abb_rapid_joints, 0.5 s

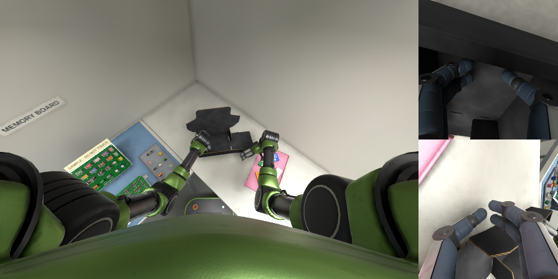R joints 16 3 79 4 -85 -126, 422 -226 33, -24 67 -70, -23 66 71, 2, tips 0 -10 146, 12 9 146, -12 9 147. L joints -27 6 76 -27 -51 -119, 519 16 20, 3 -17 -98, 95 32 -3, 41, tips 0 29 145, 12 -30 146, -12 -29 147. Torso joints 812. Base. Head 0 63. Camera 93 -1 938, 45 0 -89, 0 -100 0
T_ROB_R: MoveAbsJ [15.8,3.3,79.2,4.4,-85.4,-125.7], vmax, fine, tool0;
T_ROB_R: g_MoveTo 2.5;
T_ROB_R: Set_thumb [0.0,-10.3,145.5];
T_ROB_R: Set_index [11.5,9.1,146.5];
T_ROB_R: Set_middle [-11.5,9.4,146.5];
T_ROB_L: MoveAbsJ [-27.3,5.9,76.3,-27.1,-51.0,-118.8], vmax, fine, tool0;
T_ROB_L: g_MoveTo 40.7;
T_ROB_L: Set_thumb [0.0,28.6,144.9];
T_ROB_L: Set_index [11.5,-29.6,145.7];
T_ROB_L: Set_middle [-11.5,-28.7,146.5];
Set_torso [812.5];
Set_base [0.0,0.0,0.0];
Set_head [-0.1,63.0];

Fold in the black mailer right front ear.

T_ROB_R: MoveAbsJ [11.1,13.4,65.8,4.7,-81.2,-111.7], vmax, fine, tool0;
T_ROB_R: g_MoveTo 2.6;
T_ROB_R: Set_thumb [0.0,-11.1,145.9];
T_ROB_R: Set_index [11.5,10.0,146.6];
T_ROB_R: Set_middle [-11.5,9.1,146.7];
T_ROB_L: MoveAbsJ [-27.1,6.1,74.7,-27.1,-50.0,-118.3], vmax, fine, tool0;
T_ROB_L: g_MoveTo 43.8;
T_ROB_L: Set_thumb [0.0,31.9,146.0];
T_ROB_L: Set_index [11.5,-28.5,147.6];
T_ROB_L: Set_middle [-11.5,-28.9,146.5];
Set_torso [811.6];
Set_base [0.0,-0.1,0.0];
Set_head [0.1,63.0];
